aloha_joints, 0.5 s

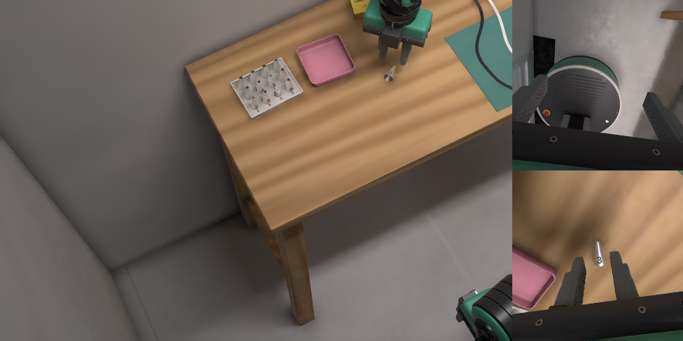R joints 0 96 -49 105 84 -38 -28, 331 -594 833, 4 4 -100, -68 74 0, 29. L joints 56 13 -74 98 -122 100 -103, 499 -37 929, 0 0 -100, 0 -100 0, 110. Torso joints 739. Camera 817 134 2186, -11 -42 -90, -90 43 -10
[0.978, 0.220, -1.295, 1.705, -2.136, 1.752, -1.790, 1.00, -0.008, 1.676, -0.855, 1.835, 1.468, -0.656, -0.492, 0.26, 0.739]

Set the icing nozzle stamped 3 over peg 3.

[0.978, 0.220, -1.295, 1.705, -2.136, 1.752, -1.790, 1.00, -0.023, 1.678, -0.898, 1.815, 1.528, -0.531, -0.503, 0.23, 0.738]
